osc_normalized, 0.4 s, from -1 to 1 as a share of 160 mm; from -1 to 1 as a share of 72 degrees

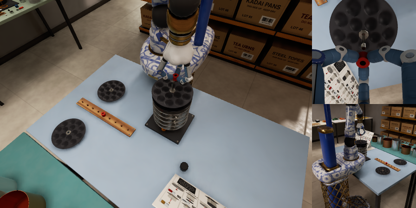R 348 216 1101, -1 0 -100, -63 77 0, 16, tips 0 -17 132, 13 7 133, -13 7 132. Base. Camera 721 378 1515, -48 -32 -82, -52 85 -3

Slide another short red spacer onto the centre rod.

[-0.020, -0.049, -0.029, 0.000, 0.000, 0.000, 0.99, 0.000, 0.000, 0.000, 0.000, 0.000, 0.000, 0.000, 0.000, 0.000, 0.000, 0.000, 0.000]
